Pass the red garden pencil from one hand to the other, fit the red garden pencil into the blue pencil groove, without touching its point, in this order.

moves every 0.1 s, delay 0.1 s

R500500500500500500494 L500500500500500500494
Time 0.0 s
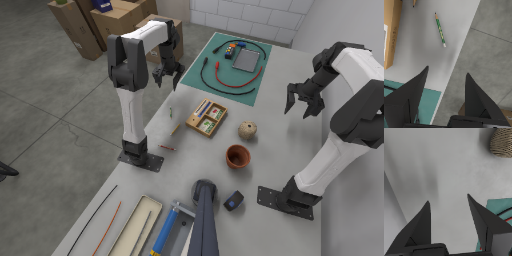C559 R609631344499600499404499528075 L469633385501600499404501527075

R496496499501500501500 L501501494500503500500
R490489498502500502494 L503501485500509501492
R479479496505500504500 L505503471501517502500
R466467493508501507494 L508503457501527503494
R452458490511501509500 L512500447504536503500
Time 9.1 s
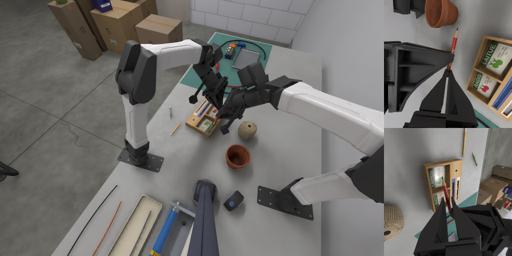C559 R525624339460581543423445531014 L530622344563567461446574540006

R497504501500500500493
hold
hold
R497504502500500500497
hold
hold
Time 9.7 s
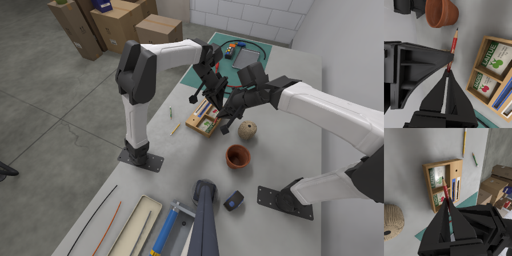C559 R525625339460581543423445531006 L530622344563567461446574540006

R497504501500500500508 L501504499496499499512
hold
hold
L501504499497499500500
L498500502
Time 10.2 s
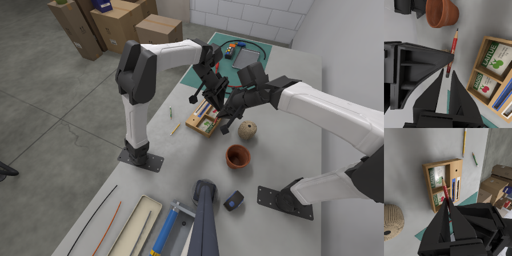C559 R525624340460581543423445531006 L530622344564567461446575539018

L493494506
R496506506499501499500 L481487515499499502504
R495508514497502498500 L464479526501498504500
R492513531494504496500 L449476536503496508513
R488518554490507493500 L435483543506494513500
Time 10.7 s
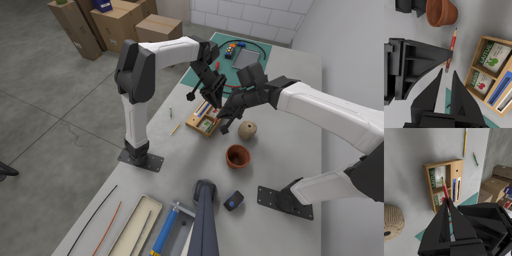C559 R525625340460581543423445532006 L528621346563567461445574538022

R486523573487510491500 L423496544507493520515
R486533584483512489500 L416509542508492526500
R491544579480512487500 L413517542509491530510
R497554560477511486500 L411521542511491531500
R503557536477509486500 L415522541511491531500
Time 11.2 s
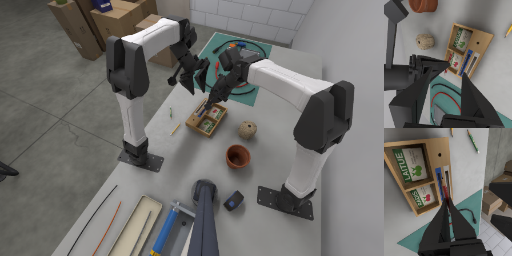C559 R516632367469588537422454543006 L504616363556580476429560536060

R508552513478507487500 L422520539511492529500
R510542499481505489500 L437516532509494524500
R510528494 L456512523
R509517495490503494500
hold
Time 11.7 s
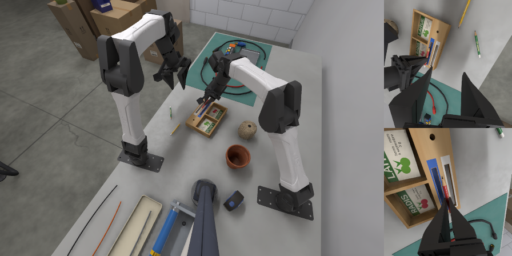C559 R516646374480596521421471553006 L483621374536593489413537533060

L491503505
L494502504
hold
R505510500497502498500 L496502504500501502500
R505514498496501498500
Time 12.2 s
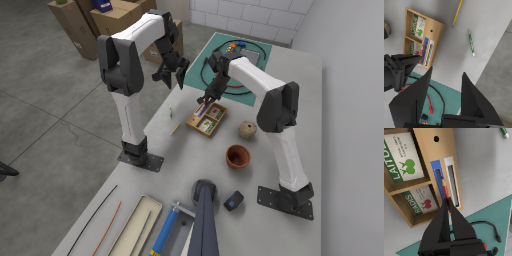C559 R516646373481596519420474555006 L481622374532594490412534534060

R504517496495501497500
R505519496
R505520496494501497500
R504519497 L497501503
R504517497
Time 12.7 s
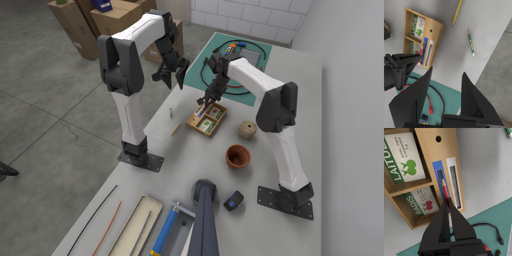C559 R516648372482597517420476555006 L481622374532594490412533534060

hold
hold
hold
R502501501500501499500
R502496502501501500510
R502495502501501500507
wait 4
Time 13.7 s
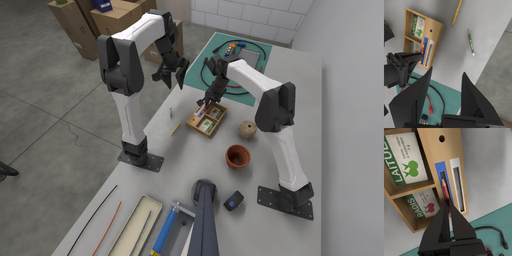C559 R517650371483597515420478555006 L481622374532594490412533534060

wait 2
R502495502
R502491502502501500500
R502483502504501501500
R504464502506500502500
R506443500509500503509
R508425495510500504500
R510414490511500505528
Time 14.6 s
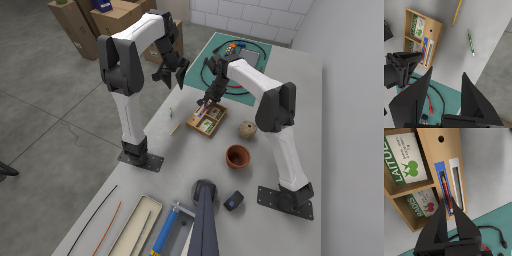C559 R517648371483597516420477555022 L481622374532594490412533534060

R511416488
R510428488508499504500
R509449489
hold
hold
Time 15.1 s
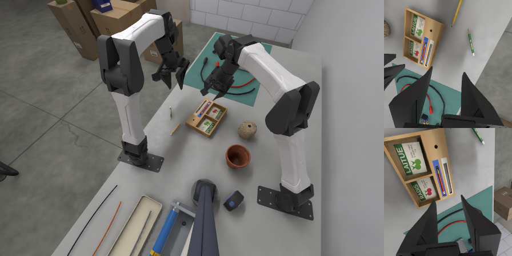C559 R518625369478594526421467552050 L481622375532594490412533534060

hold
hold
hold
hold
hold
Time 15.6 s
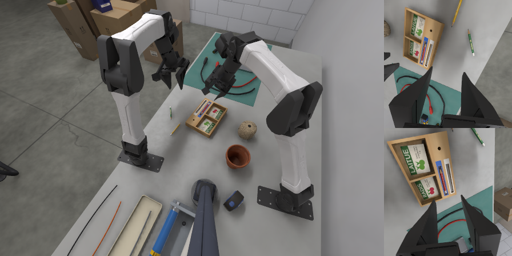C559 R519624367478595524421469552050 L481622375532594491412533534060

hold
hold
hold
hold
hold
